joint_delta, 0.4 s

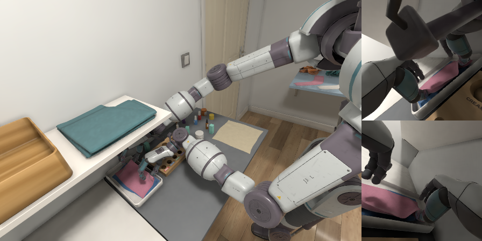R joints 72 17 -97 52 8 8 66, 876 79 64, 33 37 -87, 58 64 50, 34, tips 21 31 153, 30 85 154, 6 86 154. L joints 30 6 -37 83 -49 -90 82, 725 141 66, 31 39 -87, -55 -67 -50, 34, tips 22 -31 153, 30 -85 154, 6 -85 154. Torso joints 563. Base. Camera 355 606 755, 28 -78 -57, -96 -27 -9

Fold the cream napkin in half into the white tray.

R547529446565516465537508t500495500i500504500m500504500 L495498509552517471460510t500506500i500494500m500494500
